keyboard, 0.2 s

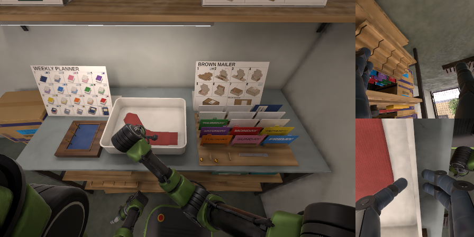R -168 646 310, 0 100 0, -1 0 -100, 22, tips 0 -20 145, 12 19 147, -12 19 147. L -350 1062 89, -48 87 14, -52 -16 -84, 126, tips 0 75 145, 12 -74 147, -12 -74 147. Base. Head 6 53. Camera 1522, 0 80 61, 100 0 0

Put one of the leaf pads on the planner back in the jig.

R> x8 thumb 0 4 1 index 0 -4 0 middle 0 -4 0
